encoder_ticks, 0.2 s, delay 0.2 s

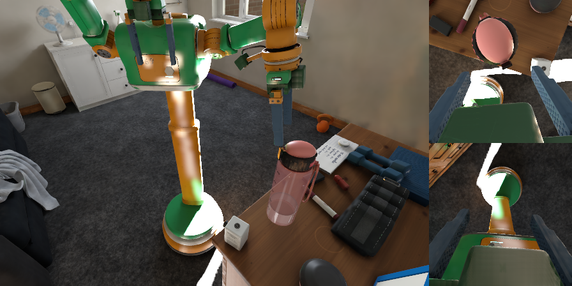R joints 144 0 -88 81 -36 98 -94, 226 36 408, 0 0 -100, 0 -100 0, 80. L joints 130 59 -117 80 -84 100 -96, 393 360 310, 9 18 -98, 93 -38 1, 80. Torso joints 891. Camera 793 243 585, -78 -8 -63, -8 100 -2
3688,2053,1047,2975,1635,3168,982,80,3526,2714,722,2959,1093,3184,961,80,891

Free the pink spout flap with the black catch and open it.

3688,2054,1047,2975,1635,3168,982,80,3566,2688,672,2950,1061,3181,981,80,891
